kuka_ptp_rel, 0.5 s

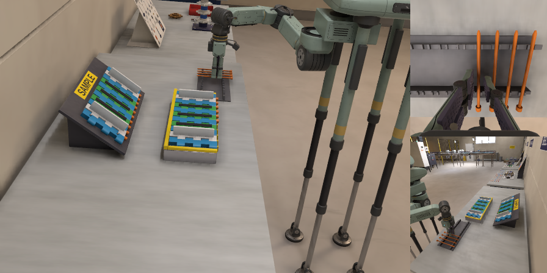R joints 81 100 -78 123 -75 95 -135, 599 -121 46, 0 0 -100, -2 -100 0, 18. Torso joints 618. Base. Camera 717 1834 769, -4 -88 -47, -100 1 7

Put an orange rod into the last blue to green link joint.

PTP_REL {A1 0.05, A2 -0.89, A3 -1.64, A4 0.60, A5 -1.62, A6 -0.96, A7 0.16}
